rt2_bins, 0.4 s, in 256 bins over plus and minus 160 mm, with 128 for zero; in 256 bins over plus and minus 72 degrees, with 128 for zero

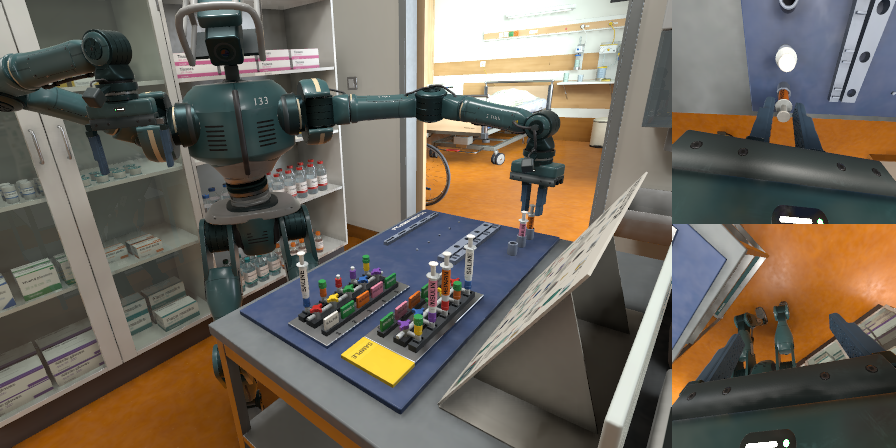R 361 -208 312, 0 0 -100, 0 -100 0, 110. L 398 683 94, 0 0 -100, -92 -39 0, 25. Base. Camera 1204 1 465, -91 20 -37, 24 97 -7

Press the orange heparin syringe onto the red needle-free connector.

0 128 128 128 128 128 128 0 128 128 128 128 128 128 221 128 128 128
